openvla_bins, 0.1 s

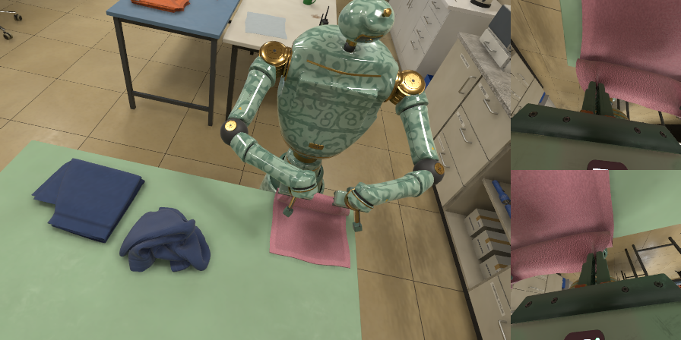R 129 83 1122, -5 21 98, -98 -21 -1, 5. L 312 123 1123, -4 21 98, -98 -21 1, 4. Base. Camera 1756, 14 -66 -74

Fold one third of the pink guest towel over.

127 132 130 139 130 128 14 127 132 131 139 130 129 0 128 128 128
